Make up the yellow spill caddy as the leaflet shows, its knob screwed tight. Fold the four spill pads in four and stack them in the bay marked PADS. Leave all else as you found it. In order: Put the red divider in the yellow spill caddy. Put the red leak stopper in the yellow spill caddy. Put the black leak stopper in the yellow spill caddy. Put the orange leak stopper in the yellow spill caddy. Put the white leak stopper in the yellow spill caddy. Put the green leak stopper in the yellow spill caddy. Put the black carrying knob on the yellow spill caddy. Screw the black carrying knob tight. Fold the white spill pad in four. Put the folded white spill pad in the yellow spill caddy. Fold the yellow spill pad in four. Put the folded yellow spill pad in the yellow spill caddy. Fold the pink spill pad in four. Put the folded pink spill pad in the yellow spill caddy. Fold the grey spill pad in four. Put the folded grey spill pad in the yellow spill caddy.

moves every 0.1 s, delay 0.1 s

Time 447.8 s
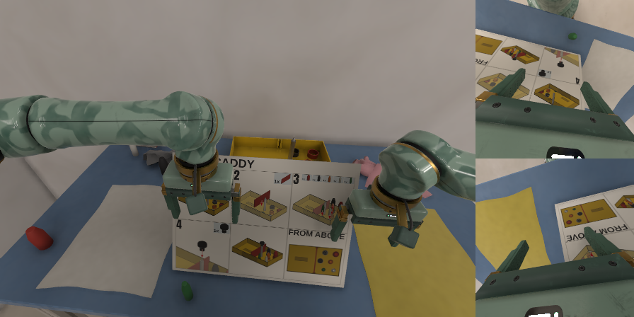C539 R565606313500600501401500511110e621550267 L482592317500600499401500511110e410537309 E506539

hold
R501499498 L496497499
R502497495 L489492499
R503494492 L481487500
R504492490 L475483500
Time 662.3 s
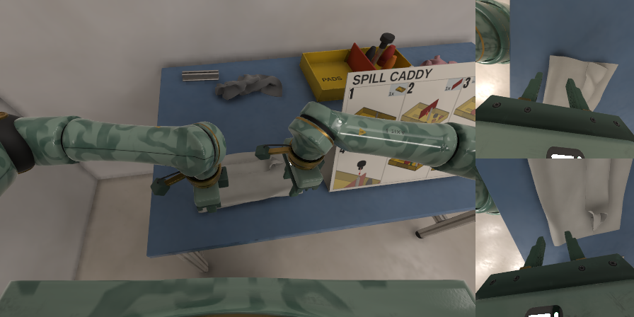C558 R531625311500600500483500599039e600567290 L482625301500600500483500599047e409566300 E500557

R500500500500500500500
hold
R500501500 L499501500
R499507501 L498508500
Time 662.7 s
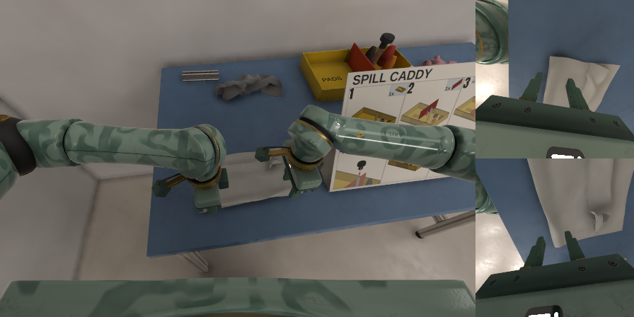C558 R531627311500600500484500599039e600568290 L482626301500600500483500599047e409567300 E500557

R499514502 L498515501
R500517501 L498517501
R500516500 L499515500
R500510500 L500509499
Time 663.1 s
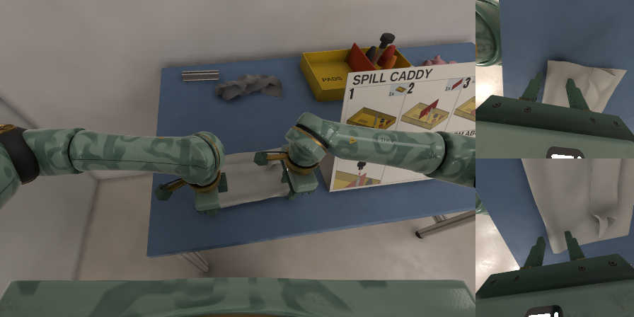C558 R531633312500600499483501599039e599570289 L481633302500600500483500599047e409570298 E500557

R500504500 L500504499
R500502499
L500502499
hold
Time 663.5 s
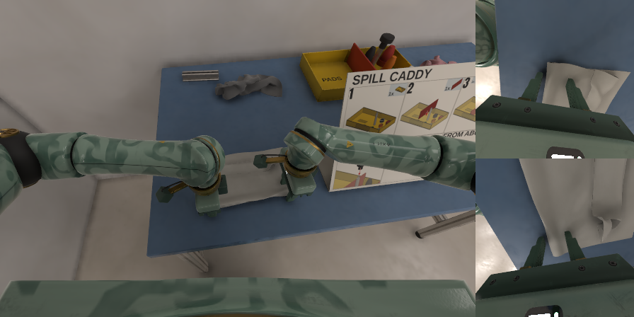C558 R531635312500600500483500599039e599571289 L481634302500600500483500599047e409572298 E500557

L500501499
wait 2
R500501500499500500461 L500501500499500500460
L500501500499500500460
L500501499500500500490
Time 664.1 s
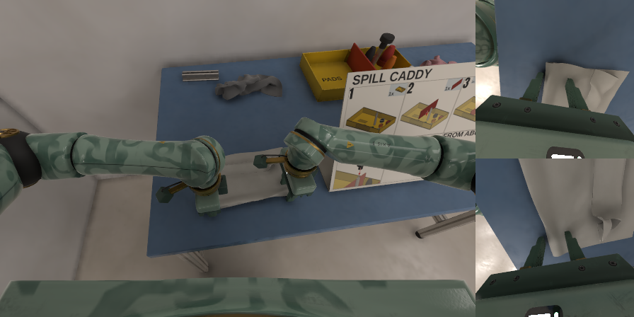C558 R531635312500600500484500599028e599571289 L481634302500600501483499599030e409572298 E500557

L500501499500500500495
L500501499500500500490
L500501499499500500495
L500502500499500500495
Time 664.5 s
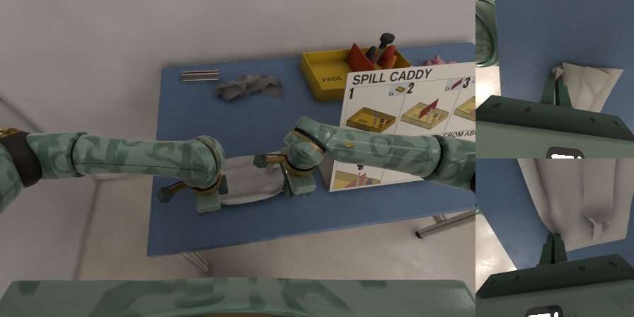C558 R531635312500600500483500599002e599571289 L481634302500600501483499599010e409572298 E500557

L500501500500500500500
hold
hold
hold
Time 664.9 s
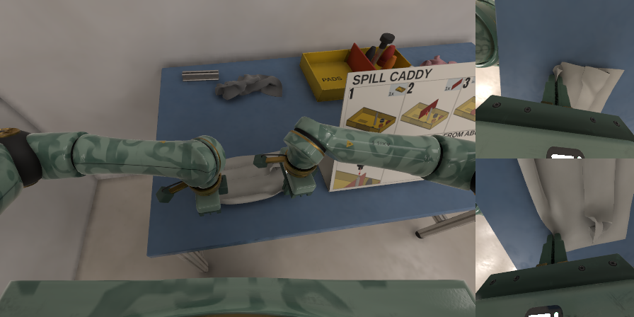C558 R531635312500600500483500599002e599571289 L481634302500600500483500599003e409571298 E500557

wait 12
L500502500
hold
L500501500
hold
R501502499
hold
R501501499
hold
hold
hold
hold
hold
hold
R500502500
hold
R501501499
hold
hold
hold
hold
R500502500
hold
hold
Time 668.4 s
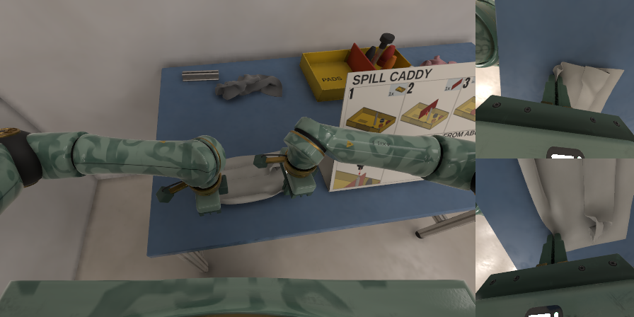C558 R531635312500600500483500599002e599571289 L481634302500600500483500599003e409571298 E500557

R500501500
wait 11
R500497503 L499497503
R499491506 L498491507
R498485510500501500500 L497485512
R497480513 L497481514500501500500
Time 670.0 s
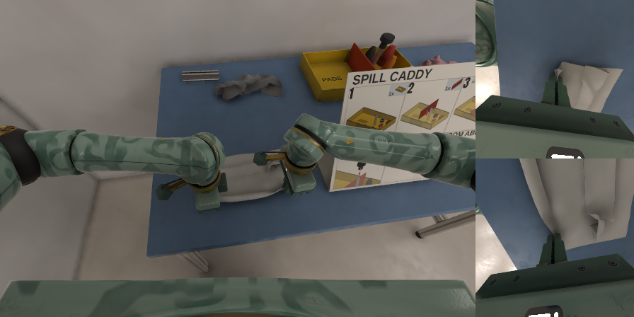C558 R531634313500600500483500599002e599570290 L481633303500600500483500599003e409570298 E500557

R496477516 L497477516
R496476517 L496475518500501500500
R496475517500501500500 L496474519
R496474517 L496474519500501500500
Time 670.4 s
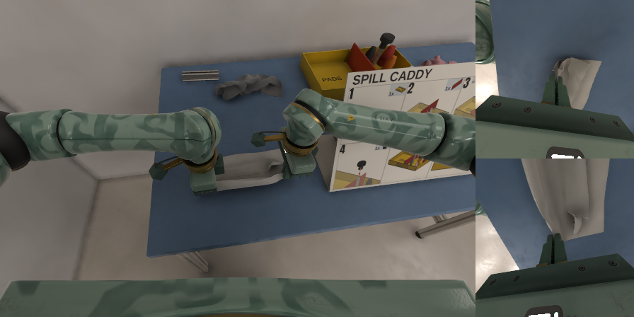C558 R529624320500600500484500599002e597565294 L479623310500600500485500599003e407563301 E500557

R496474517 L496475519
R496475518500501500500 L495475519
R496475517 L495475519499501500500
R496474517 L496474518
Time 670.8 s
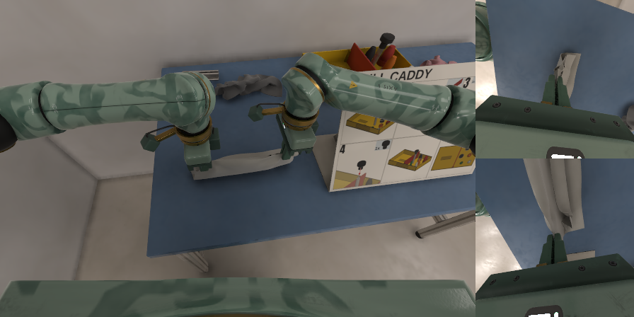C558 R528613328500600499486501599002e594558298 L478612319500600500486500599003e406555303 E500557

R495474516501501500500 L495474517
R494474515e490487508 L494474516
R492474514 L491474515
R490474512 L489474513
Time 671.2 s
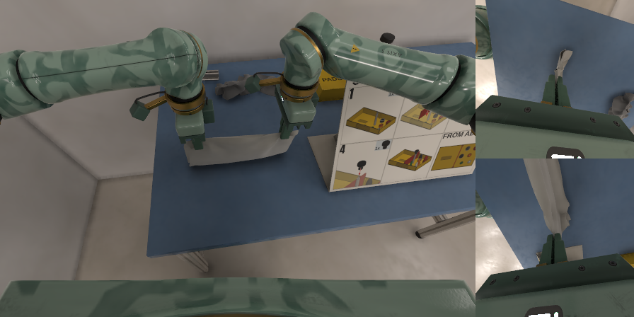C558 R525601335500600500487500599002e590551302 L475601326500600499487501599003e406547305 E500557

R488473510 L488473512e494487499
R487474510 L487473511
R488476510 L488476510
R490478508 L490478509
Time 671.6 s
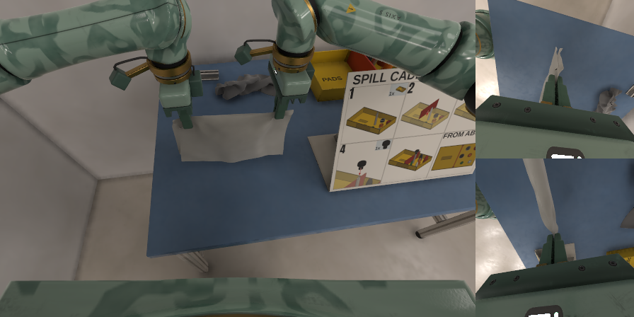C558 R521589340500600500487500599002e584543306 L470589332500600500487500599003e403540304 E500557

R492482506 L492482507
R494487504 L494487505
R497493502 L497493502
hold
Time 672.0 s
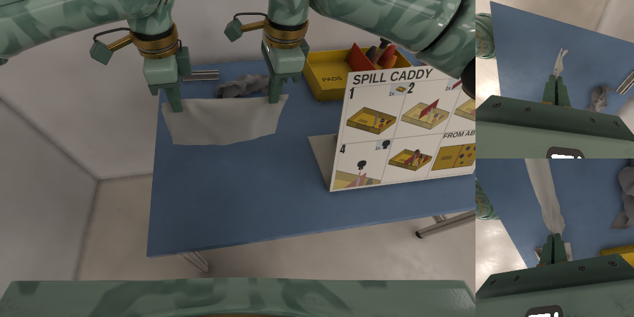C558 R517582343500600500487500599002e580538308 L467581335500600500487501599003e402535304 E500557

L500500500
hold
hold
hold
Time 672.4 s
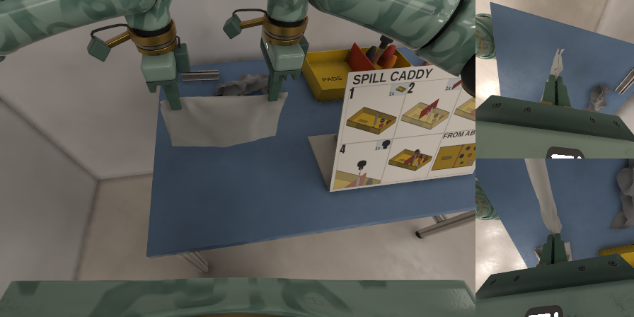C558 R517581343500600500487500599002e579537308 L467581336500600500487500599003e402535304 E500557

hold
hold
hold
hold
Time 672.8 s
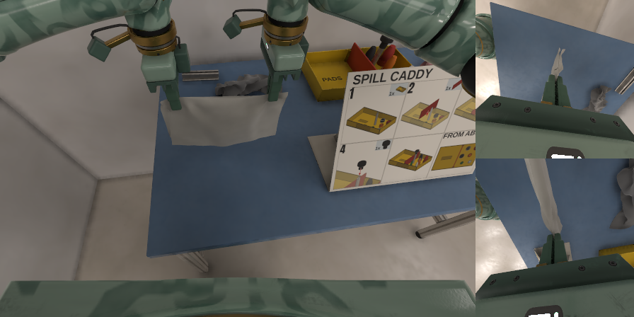C558 R517581343500600500487500599002e579537308 L467581336500600500487500599003e402535304 E500557

hold
R499503503 L499503503
R498507507 L498507507
R497510512 L497511512500501500500
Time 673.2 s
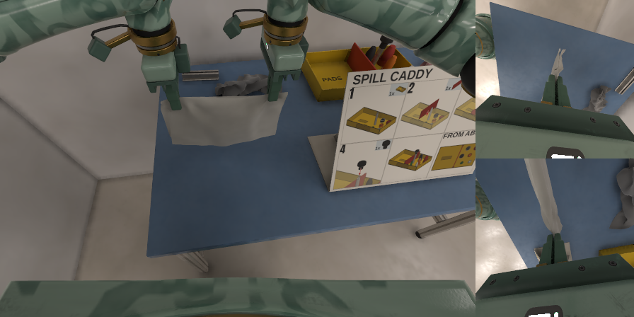C558 R517582344500600500487500599002e579538308 L466581336500600500487500599003e402535304 E500557

R496513515500500499500 L496514514501501500500
R496516515 L496516514
R497518512500500500500 L496518512
R498521504 L499521504
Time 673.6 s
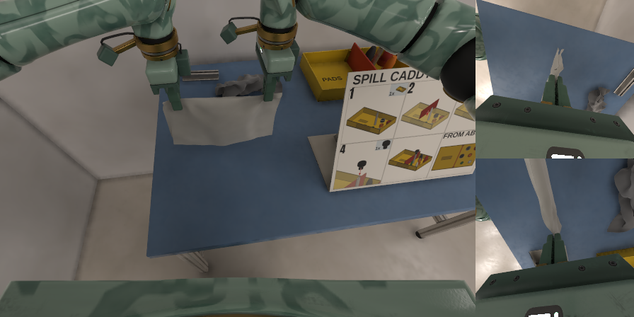C558 R515587350501600500487501599002e574540309 L465587342500600500488500599003e403540304 E500557

R500523496e501519498 L501524495
R501524491 L501524490
R502524489501500500500 L501524489501500500500
R502523486502500500500 L502522487503500500500
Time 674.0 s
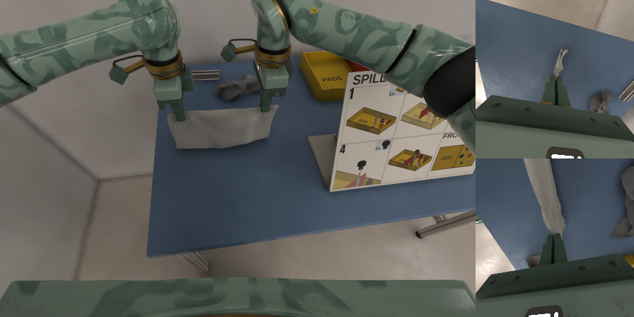C558 R515598350500600500487500599002e574547308 L465597342500600500488500599003e403547304 E500557

R503520483504500501500 L502520484504500501500
R503518482505500501500 L503518481505500501500
R503518481505500501500 L503518480505500500500
R503518481505500501500 L502518481505500500500
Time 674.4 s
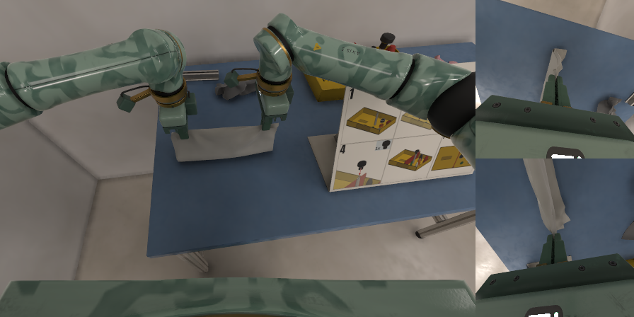C558 R516606344500600504487496599002e580554305 L466606336499600505487495599003e400553301 E500557

R502518481505500501500e513508493 L503518482505500501500
R502518481505500501500e511506494 L503517481505500501500e498515493
R503518481505500500500e511506494 L503517481505500501500
R503518480505500500500e510504495 L503518481505500501500
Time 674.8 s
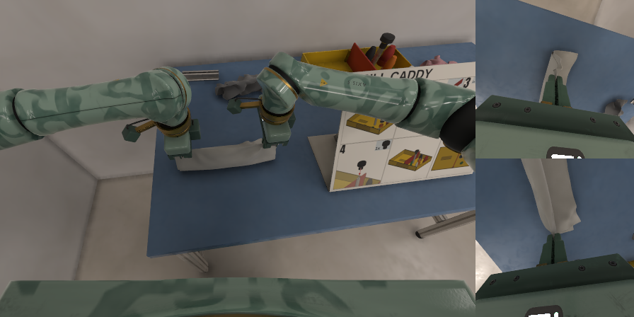C558 R517615335498599513487487598002e585559302 L467615327498599513487487598003e398559298 E500557

R503518481505500501500e509502495 L503518481505501501500
R503516480504500501500e509500496 L503516480505500500500
R503514478504500501500e507499497 L503514478505500500500
R503513477505500501500e506498498 L503513477505500501500
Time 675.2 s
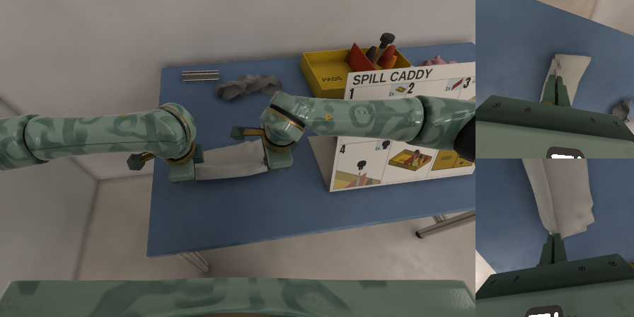C558 R518622328498598520487480597002e589560300 L468622320498598520488480597003e398565295 E500557

R504512477504500501500e504497499 L503512477505500501500
R503511479504500500500e502497500 L504511479504500501500
R502510481503500500500e499497501 L503510482503500501500
R502508484503500500500e498497502 L502508485503500500500
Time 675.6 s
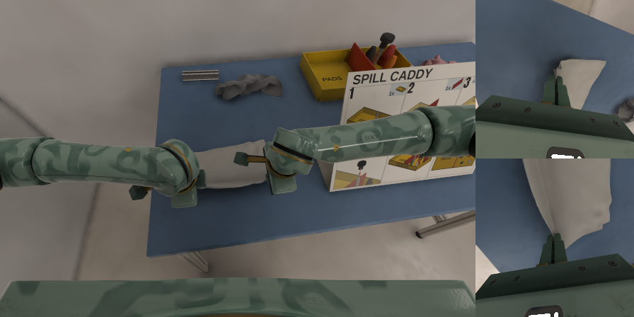C558 R519629318497596527487472595002e591559299 L469628309496596528488472595003e399570293 E500557

R502505489e499498501 L502506489
R501502494e500499501 L501503494501500500500
R500501498
L500500499
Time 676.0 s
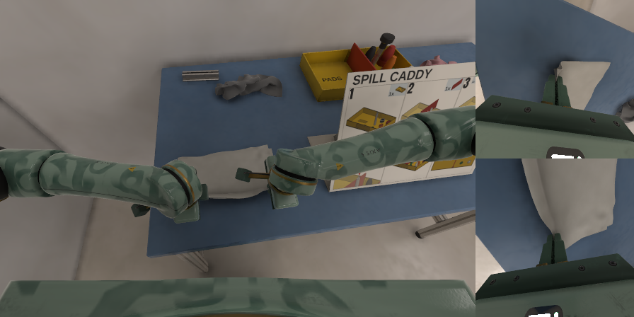C558 R520631313496595530487470594002e591558300 L470631305496595531488469594003e399573292 E500557

hold
hold
R500499500501500501537 L500500500500500500537
hold
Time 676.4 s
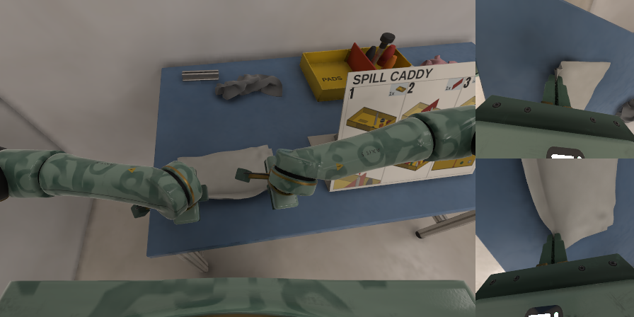C558 R520631312496595530487470594002e591558300 L470631304496595531488469594003e400573292 E500557

R500500499500500500500
R500500499
hold
hold
R500499500 L500497499
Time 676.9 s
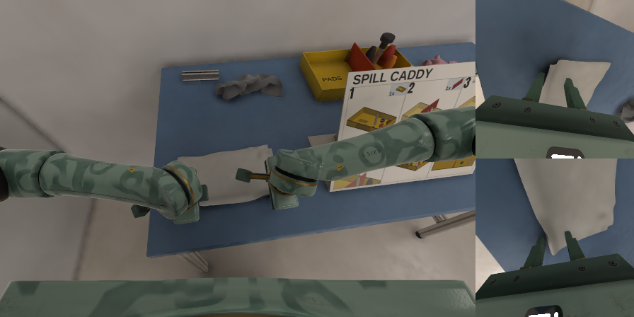C558 R520631312496595530487470594039e591558300 L470631304496595531488469594040e400573292 E500557

R501496499e499494502 L500492497
R501493498e498489504 L501485495
R501490496e498488504 L502479493500501500500
R501488495e499488503 L503477494500503501500
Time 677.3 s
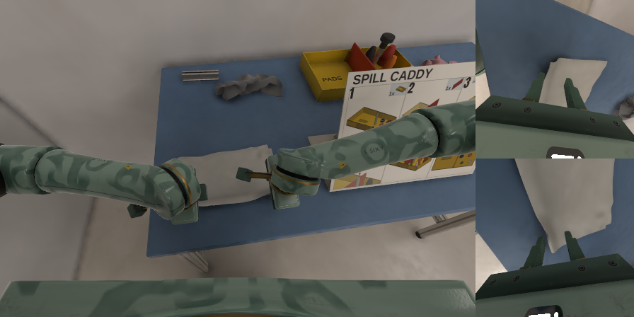C558 R520629312496595530487469594039e591555301 L470626303496595531488469594040e400571293 E500557

R501486496 L504482498499506501500
R501486495 L506489502498510501500
R502487495499499499500 L506495505497513502500
R503488495499498499500 L507497507497514502500
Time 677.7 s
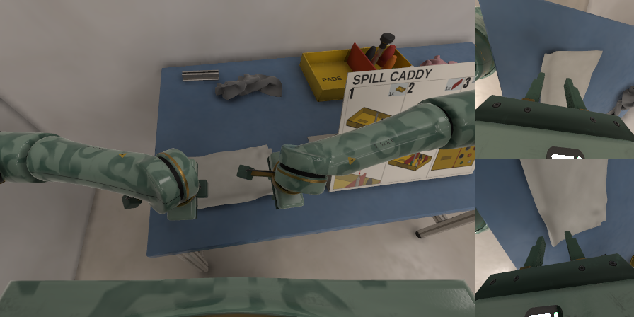C558 R520624310496595530487470594039e591551302 L472620303498596529500471596040e401567296 E500557

R504490496499497499500 L507497507498514502500
R505492496498496499500 L507497507498514502500
R506493497497496499500 L507498507498514502500
R507495497497495499500 L507498507497515502500
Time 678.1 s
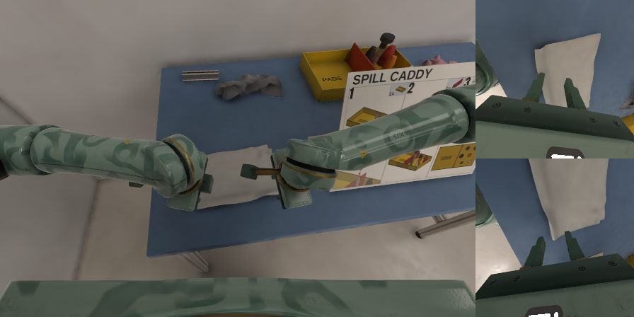C558 R522620308496596528482472594039e593547301 L475619306501597526521475594040e402566297 E500557

R507496497497495499500 L507498506497515502500
R507495497497495499500 L507498506498514502500
R507495497497494499500 L506497507498514502500
R507495497497494499500 L506497507497514502500
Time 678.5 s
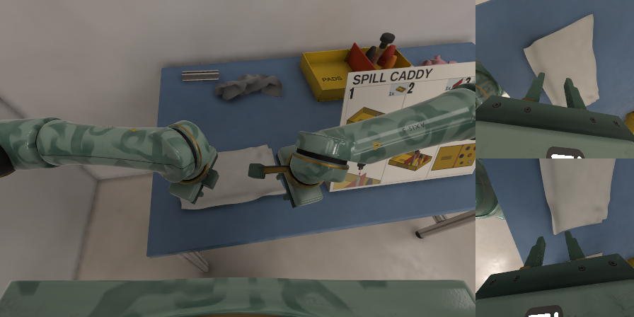C558 R525618307495597523474477594039e597545300 L478618309503598521543479588040e403565298 E500557

R508495496496495499500 L507498506497514502500
R508495497496495498500 L507498507498514502500
R507496497497494498500 L506497507498514502500e505501502
R507496497497494499500 L506497506498514501500e505503501
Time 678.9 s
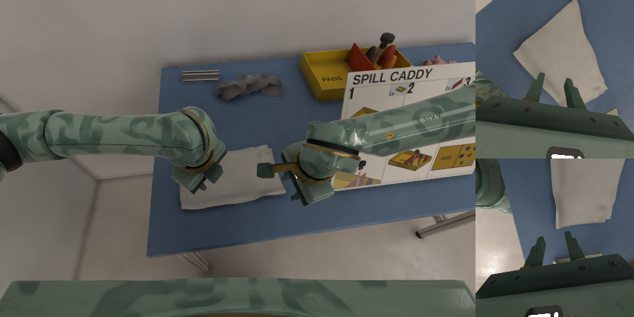C558 R529616306496598517466482592039e600542298 L481617312504599517561484577040e406564300 E500557

R507495496497495499500 L506498506497514502500
R508495496497495499500 L507498507497515502500
R508495497497495499500 L507497507498515502500
R508495497497495499500 L506497506498514502500
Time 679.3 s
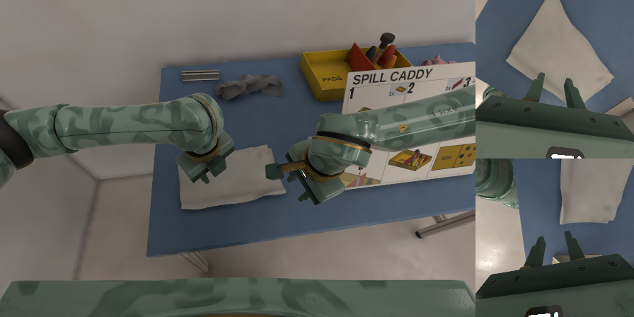C558 R532614304496599513458487590039e603539296 L484616315505599511578489562040e408564301 E500557

R507495497497494498500 L506497506498514502500
R507496497497494498500 L506498506497514502500
R508496497497495499500 L506498507497514502500
R508495497497495499500 L506497507498514502500
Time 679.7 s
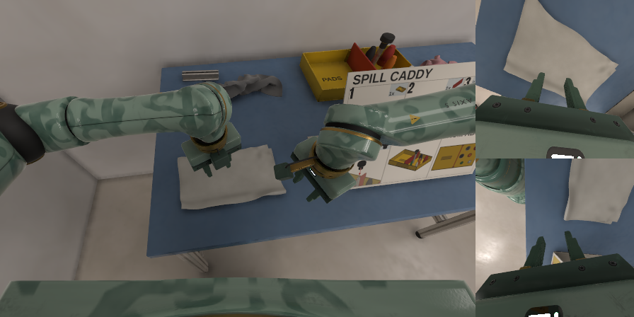C558 R535612303497600508450492586039e606537294 L487615318503600506589494544040e412563303 E500557

R507495496497495499500 L506497506498514502500
R507495496497495499500 L505498506498514501500
R507496497497495498500 L505498506498513501500
R506496497497495498500 L505498505498511502500
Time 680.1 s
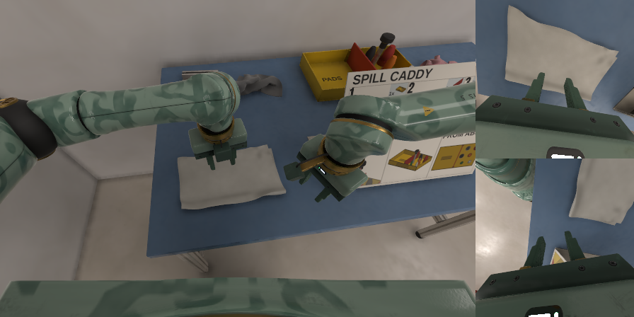C558 R539610302498600503444496582039e608535292 L489614321502600502597497524040e416563305 E500557

R505497498498496499500 L504498504498509501500
R504498499 L502499503499506501500
R501499499499499500500 L501499501
R500499499
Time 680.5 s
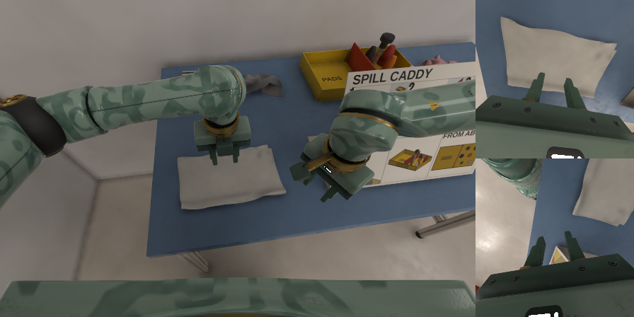C558 R540609301499600501440499580039e609533291 L491614322500600500599500513040e420562306 E500557

hold
hold
L501506499
L501513500e503513495
L502520500
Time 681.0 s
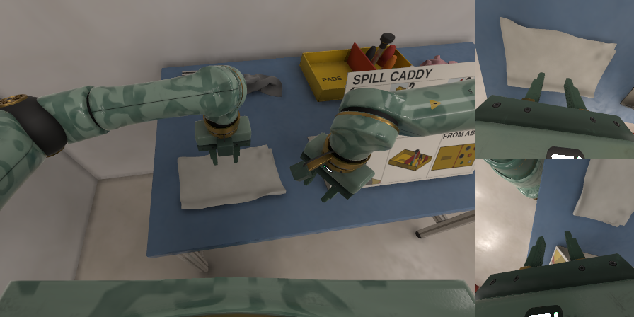C558 R540609301499600500439499579039e610533291 L491615322500600500599500513040e420563305 E500557

L502525501
L502527501
L503525501
L503521500
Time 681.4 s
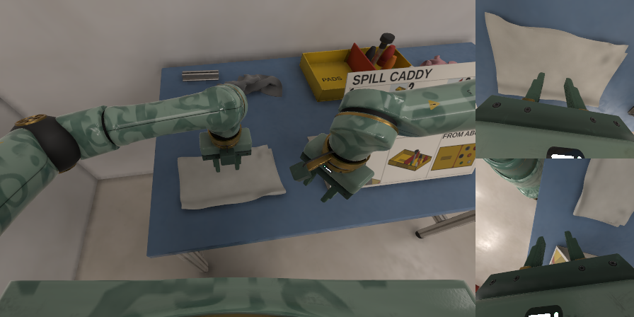C558 R540609301499600500439500580039e609533291 L492625323500600500599500513040e422570302 E500557

L502516500
L500508500
hold
hold
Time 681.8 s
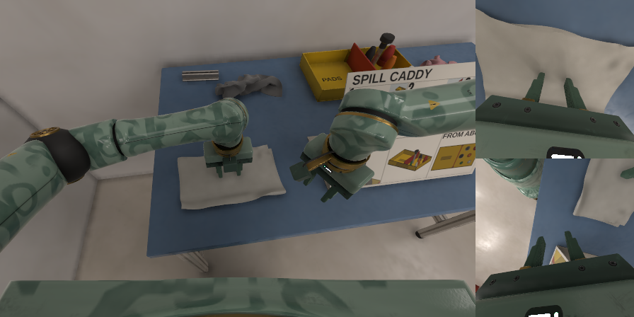C558 R540609301499600500439499579039e609533291 L493632323500600500599500513040e424574301 E500557

hold
L500500500
L500501500
L500502500
L500502500
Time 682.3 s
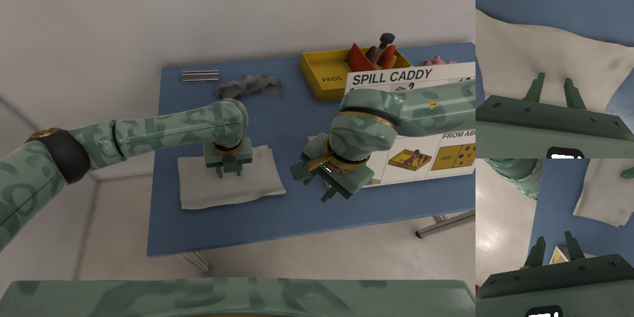C558 R540609301499600500439499580039e610533291 L493633323500600500599500513040e424575300 E500557

L500502499
L500502499
L500502499
L500502500
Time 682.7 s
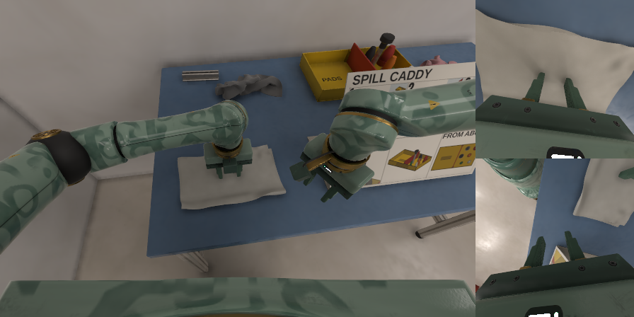C558 R540609301499600500439499580039e609533291 L493634323500600500599500513040e424575300 E500557

hold
hold
L500502499500500500490
L500502499500500500490
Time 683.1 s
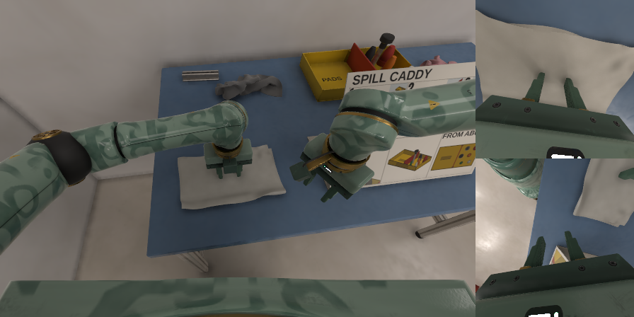C558 R540609301499600500439499580039e610533291 L493634324500600500599500513040e424575300 E500557

L499502499500500500490
L499502499500500500490
L500502499500500500490
L500502499500500500490
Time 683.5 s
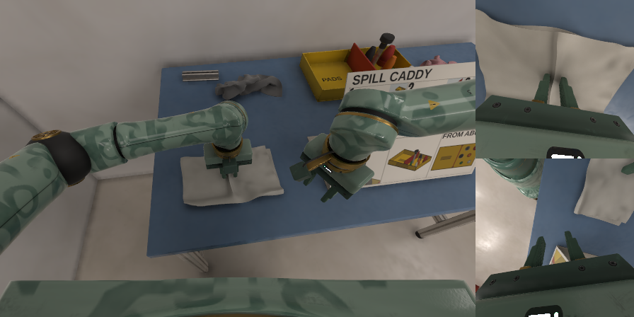C558 R540609301499600500439499580039e610533291 L493634324501600500599499513016e424575300 E500557

L500502500499500500492
L499502500499500500495
hold
L500502499
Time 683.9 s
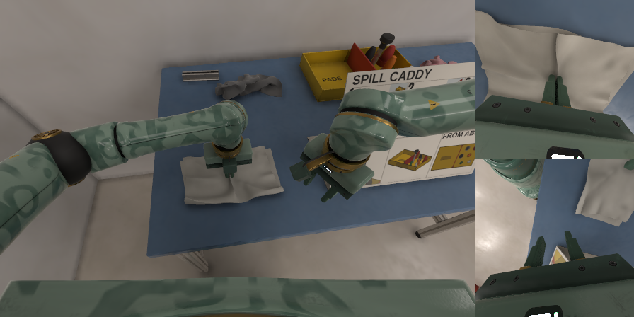C558 R540609301499600500439499580039e610533291 L493634324501600500599499513003e424575300 E500557

L500502499500500501495
hold
L500501499500500500500
L500502499
hold
